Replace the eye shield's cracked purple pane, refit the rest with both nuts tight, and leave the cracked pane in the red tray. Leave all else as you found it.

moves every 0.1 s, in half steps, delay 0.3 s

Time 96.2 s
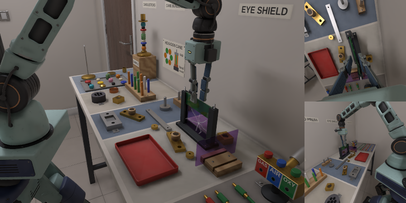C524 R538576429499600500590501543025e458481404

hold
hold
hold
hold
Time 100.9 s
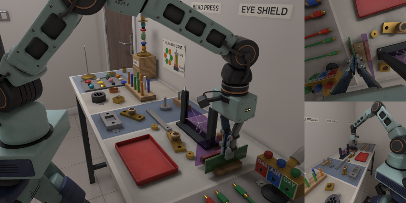C524 R551598382503600502457500591003e469494376

R500508500
hold
hold
R500500500
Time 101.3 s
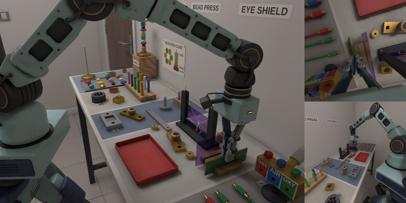C524 R551600382500600500458500591003e471496377

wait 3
R500500500500500500514
R500502500
hold
hold
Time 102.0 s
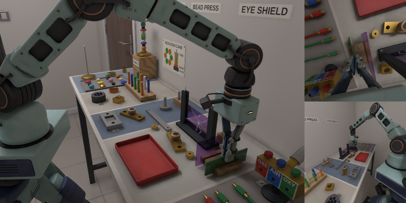C524 R551600382500600500458500591003e471496377

R500496500
R500482500
R500458500
R500428500
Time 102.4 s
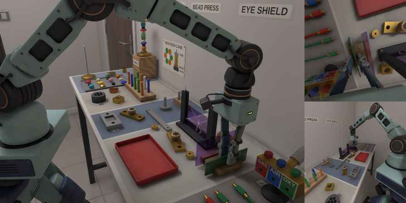C524 R551600382500600500458500591020e471496377

R500402500
R500388500
R498386506500506500500
R494392523502522501500
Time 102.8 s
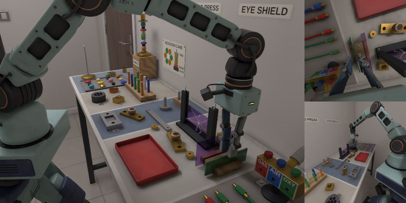C524 R551591382500600500458500591020e469493378

R488412547502544501500
R478450578499572502500
R470484597499592502500
R468498603500600500500
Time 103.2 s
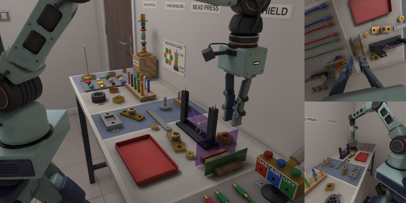C524 R551567384500600500464500593020e464487381

R469500601500602500500
R468502603500602500500
R471512600500596500506e487492541
R473534584502582501500e494498533
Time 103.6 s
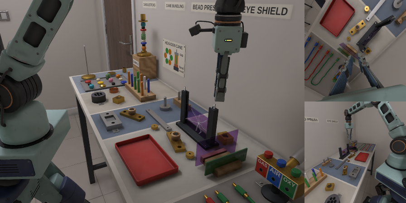C524 R545560403500600500526500597020e459482392

R481558565502564501500e502502530
R489574535500536500500e509508518
R496582512500514500500
R499584502
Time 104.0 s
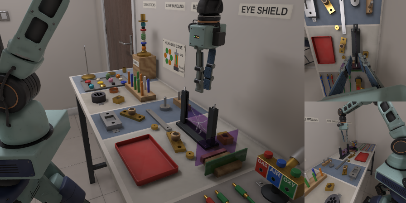C524 R539564424500600499582500557026e456480402

R500574500
R500556500
R500534500501500498474
R500516500
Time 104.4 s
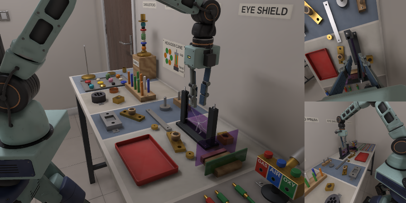C524 R538581429500600499590501543026e459482405

hold
hold
hold
hold
